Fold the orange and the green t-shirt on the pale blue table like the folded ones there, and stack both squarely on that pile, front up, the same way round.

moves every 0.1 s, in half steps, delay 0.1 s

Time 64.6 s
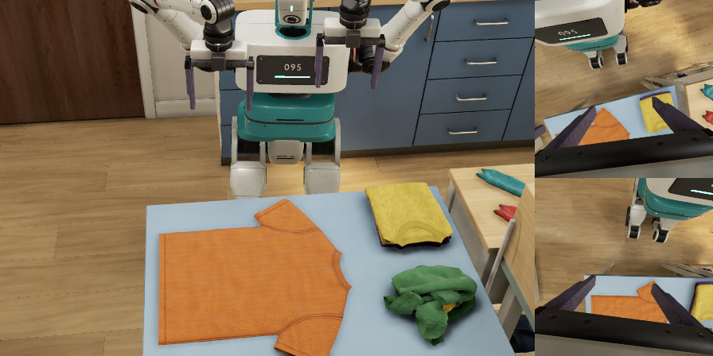C541 R480741589500600500600500499128e432692644 L558731601500600500600500500128e614688645

hold
B504500496
B516500485
B531499471
B544498459
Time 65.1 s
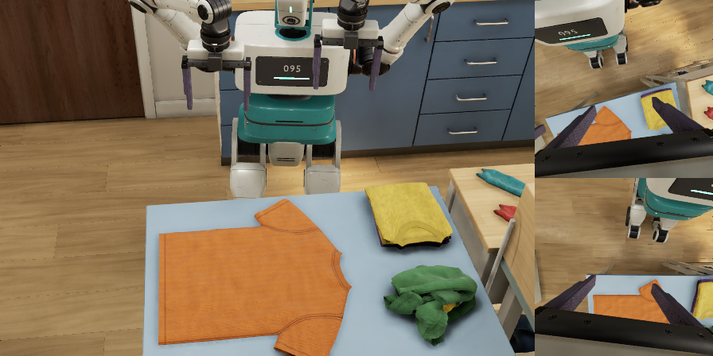C541 R477741587500600500600500496128e431692643 L555731596500600499600500497128e613688640

R497502497 L497502495 B553498451
B557498447
B555497448
B548498455
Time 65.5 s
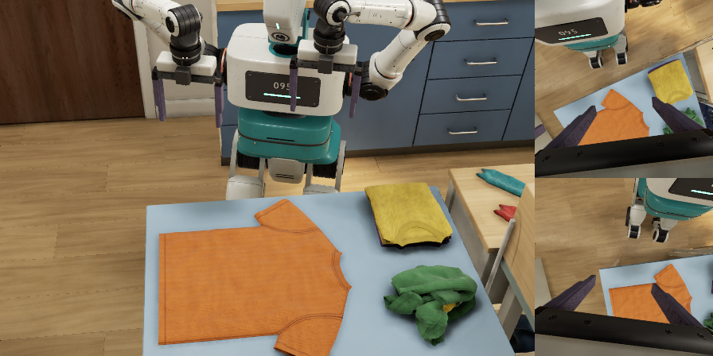C541 R460741572500600500598500481128e424692636 L539731569500600500598500482128e604688606

B537499465
B523499478
B508499491
R502498502 L503498505
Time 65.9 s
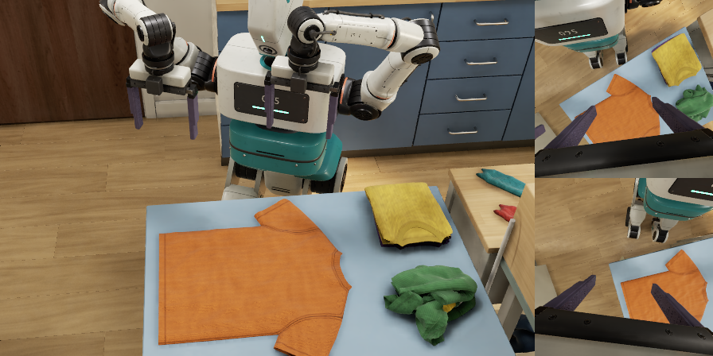C541 R448741564500600500596500472128e417692630 L526732554500600500596500472128e593688581

hold
hold
hold
hold
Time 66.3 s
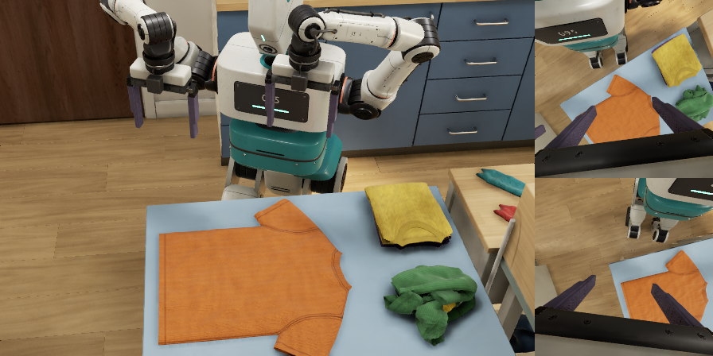C541 R449741565500600500596500472128e417692631 L527731555500600500596500473128e593688582

L500500500
hold
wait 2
R498522489500514500491e489514487 L497526503500514500491e509516478
R497546477500526500482e485520478 L492554506500526500482e516528465
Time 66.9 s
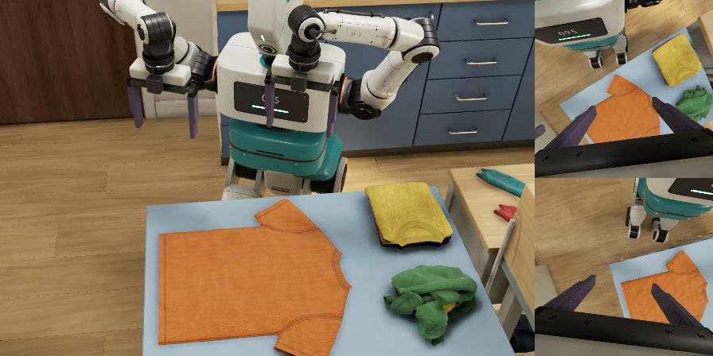C541 R449741565500600500596500472128e417692631 L527731555500600500596500472128e593688581

R497556470500530500500 L490564506500530500500
R498554473500530500474 L491562510500530500474
R498552475500530500500e489518477 L493560511500530500500
R496554472500530500491e487522475 L492562508502530500491
